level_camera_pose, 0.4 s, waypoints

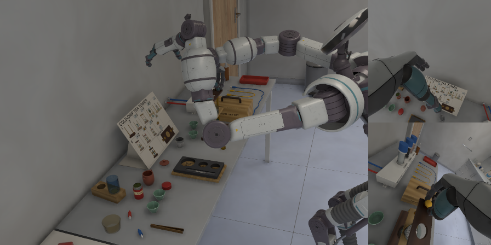R 124 915 2131, -1 100 -1, 52 1 85, 10, tips 12 42 151, 34 77 155, 8 69 153. L -141 585 1746, -13 77 62, 98 0 20, 119, tips 21 14 152, 30 -130 154, 6 -130 154. Base. Camera 1189, -4 47 88, 100 8 0
R531729783499600499552501585010t500500500i500500500m500500500 L465646686487577562598500520119t500500500i500500500m500500500 B500500500

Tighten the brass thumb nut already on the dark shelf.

R530729783501600499594500535000t510509498i498491497m500498499 L464646687487577562598500520119
